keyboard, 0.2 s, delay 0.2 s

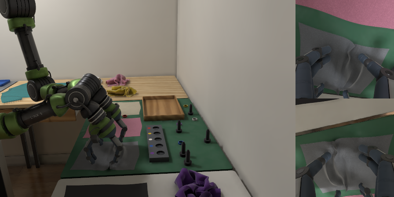R -162 479 755, -2 100 0, -100 -2 6, 60, tips 0 -39 145, 12 38 147, -12 38 147. L -159 479 889, -1 100 0, 99 1 14, 59, tips 0 39 145, 12 -38 147, -12 -38 147. Base. Camera 509, -1 33 94, 100 2 0

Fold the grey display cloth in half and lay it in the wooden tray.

R> f2 w1 x1 L> f1
